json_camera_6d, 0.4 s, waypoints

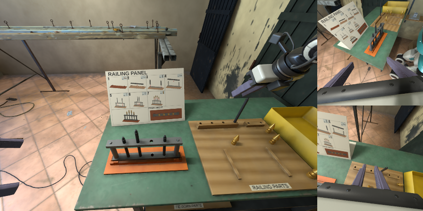R 331 -50 498, -8 29 95, 99 -8 11, 32. L -353 140 296, 56 29 78, 61 49 -62, 128. Base. Camera 526, 0 -78 -63
{"right": {"position": [0.331, -0.050, 0.498], "rotation": [-0.108, -0.954, 0.281, 0.991, -0.081, 0.105], "gripper": 0.032}, "left": {"position": [-0.353, 0.140, 0.296], "rotation": [0.561, -0.821, -0.100, 0.612, 0.494, -0.618], "gripper": 0.128}, "base": [0.000, 0.000, 0.000]}

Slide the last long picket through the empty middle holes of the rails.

{"right": {"position": [0.410, -0.043, 0.544], "rotation": [0.027, -0.960, 0.278, 0.999, 0.020, -0.030], "gripper": 0.032}, "left": {"position": [-0.353, 0.140, 0.297], "rotation": [0.562, -0.821, -0.100, 0.612, 0.493, -0.618], "gripper": 0.128}, "base": [0.000, 0.000, 0.000]}
